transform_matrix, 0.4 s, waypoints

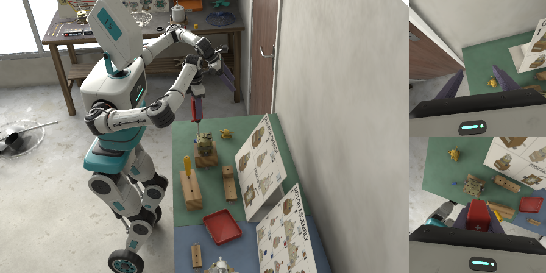R 408 -5 317, 0 -1 -100, 49 -87 1, 42. L 524 318 279, 53 8 -85, 16 -99 0, 90. Base. Camera 777 -1526 1456, -17 76 -63, 98 18 -4
right matrix: 0.873 0.488 -0.003 0.408 0.488 -0.873 -0.008 -0.005 -0.006 0.005 -1.000 0.317; gripper: 0.042
left matrix: 0.835 0.158 0.527 0.524 0.134 -0.987 0.084 0.318 0.534 0.000 -0.846 0.279; gripper: 0.090
base: 0.000 0.000 0.000

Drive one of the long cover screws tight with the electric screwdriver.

right matrix: 0.871 0.491 -0.002 0.405 0.491 -0.871 -0.004 0.002 -0.004 0.002 -1.000 0.304; gripper: 0.032
left matrix: 0.835 0.157 0.528 0.524 0.134 -0.988 0.083 0.317 0.534 0.001 -0.845 0.279
